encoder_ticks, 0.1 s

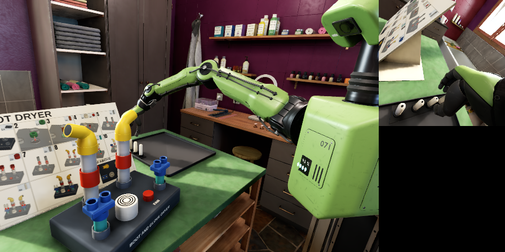R joints -53 125 53 36 125, 562 -592 93, 0 0 -100, 100 -1 0, 39, tips 15 20 124, 24 74 125, 6 74 125, -10 40 66. Torso joints 596. Base. Camera 477 343 431, -19 -94 -30, -98 18 7
1441,3470,2656,2460,3476,39,15,20,124,24,74,125,6,74,125,-10,40,66,596,0,0,2048

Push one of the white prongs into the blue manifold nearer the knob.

1441,3470,2655,2461,3476,35,15,21,124,24,70,125,6,70,125,-10,40,66,596,0,0,2048
